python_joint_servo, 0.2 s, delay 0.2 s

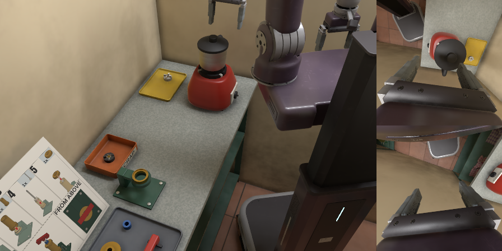R joints -29 -4 26 137 0 22 29, 245 -86 280, 0 0 -100, 0 100 0, 94. L joints 10 5 24 105 -7 52 -35, 368 268 344, -12 8 -99, 49 87 1, 94. Torso joints 825. Base. Camera -675 501 899, 71 -6 -71, -12 -99 -4
right.servo_j([-0.510, -0.078, 0.452, 2.384, -0.002, 0.385, 0.512])
right.gripper.move(0.094)
left.servo_j([0.183, 0.090, 0.413, 1.834, -0.123, 0.912, -0.614])
left.gripper.move(0.094)
torso.move(0.825)
base.move(0.000, 0.000, 0.000)

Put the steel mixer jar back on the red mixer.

right.servo_j([-0.511, -0.080, 0.452, 2.385, -0.004, 0.384, 0.514])
left.servo_j([0.177, 0.013, 0.412, 1.904, -0.119, 0.932, -0.611])
